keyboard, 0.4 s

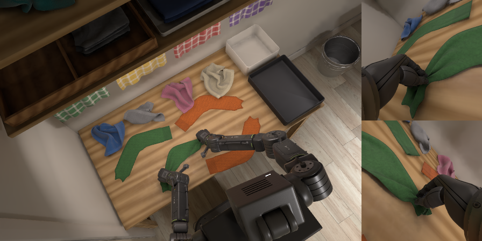R -31 1473 458, 0 100 1, -63 -1 77, 1, tips 14 32 106, 18 45 106, 5 45 106, -11 38 102, -23 40 92. L -213 1473 277, 0 100 1, 90 0 -44, 0, tips 13 -33 106, 18 -45 106, 5 -44 106, -11 -38 103, -24 -40 92. Base. Camera 2288, -9 93 36, 100 10 0

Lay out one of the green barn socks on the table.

R> z23 thumb -5 -54 21 index 2 43 11 middle -1 30 6 ring -1 28 2 little -1 30 1 L> z22 thumb -5 55 21 index 3 -42 11 middle -1 -36 7 ring -1 -29 1 little -1 -28 2
